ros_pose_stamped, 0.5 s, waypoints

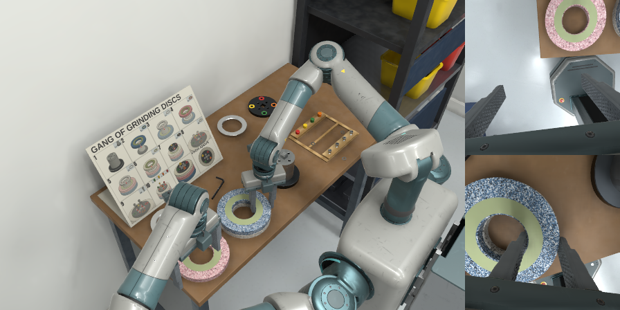R 463 -60 35, 0 0 -100, -57 -82 0, 51. L 394 303 228, 0 0 -100, 0 -100 0, 128. Base. Camera -75 694 1275, 45 -51 -73, -77 -64 -2
right_pose: {position: {x: 0.4626, y: -0.0599, z: 0.0350}, orientation: {x: -0.955, y: 0.298, z: -0.001, w: 0.001}}
right_gripper: {position: 0.0508}
left_pose: {position: {x: 0.3935, y: 0.3034, z: 0.2277}, orientation: {x: -1.000, y: 0.000, z: 0.000, w: 0.001}}
left_gripper: {position: 0.1280}
base: {forward: 0.0000, left: 0.0000, turn_left: 0.000}

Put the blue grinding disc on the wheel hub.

right_pose: {position: {x: 0.4617, y: -0.0596, z: 0.0166}, orientation: {x: -0.955, y: 0.298, z: -0.001, w: 0.001}}
right_gripper: {position: 0.0408}
left_pose: {position: {x: 0.3929, y: 0.3030, z: 0.2279}, orientation: {x: -1.000, y: 0.000, z: 0.000, w: 0.001}}
base: {forward: 0.0000, left: -0.0002, turn_left: 0.000}
